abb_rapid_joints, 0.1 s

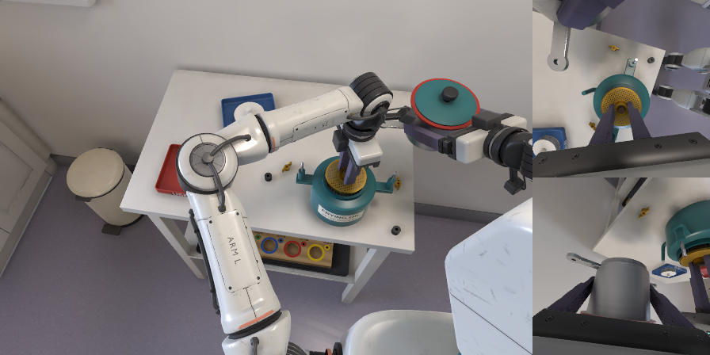R joints 129 33 -126 115 -126 36 -99, 585 -50 233, 73 38 -57, -46 89 0, 114. L joints 111 28 -107 90 -71 84 -12, 490 126 145, 0 0 -100, -94 -33 0, 29. Torso joints 355. Base. Camera 49 233 890, 48 9 -87, 10 -99 -5
T_ROB_R: MoveAbsJ [129.2,32.7,-126.5,114.8,-126.0,35.6,-98.7], vmax, fine, tool0;
T_ROB_R: g_MoveTo 114.5;
T_ROB_L: MoveAbsJ [111.4,27.9,-106.6,89.7,-71.1,84.3,-12.4], vmax, fine, tool0;
T_ROB_L: g_MoveTo 28.7;
Set_torso [354.6];
Set_base [0.0,0.0,0.0];

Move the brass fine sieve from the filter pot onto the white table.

T_ROB_R: MoveAbsJ [129.3,32.9,-126.4,115.0,-126.2,35.8,-98.5], vmax, fine, tool0;
T_ROB_R: g_MoveTo 104.5;
T_ROB_L: MoveAbsJ [112.0,28.1,-106.3,89.7,-70.6,85.0,-12.5], vmax, fine, tool0;
T_ROB_L: g_MoveTo 0.0;
Set_base [-0.1,0.1,0.0];
